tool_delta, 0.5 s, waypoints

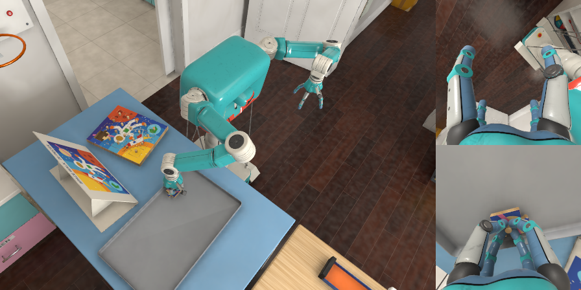R -137 1247 631, -1 100 1, -99 -1 14, 8, tips 0 -10 123, 10 0 124, 0 12 124, -12 0 124. L 488 1066 1039, 0 100 0, -65 0 -76, 126, tips 0 73 123, 73 0 123, 0 -73 123, -73 0 123. Base. Camera 1277, 4 82 58, 100 -5 0

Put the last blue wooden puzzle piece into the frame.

R501507457500500500492t500508496i489500493m500487493r513500493 L500500500500500500500
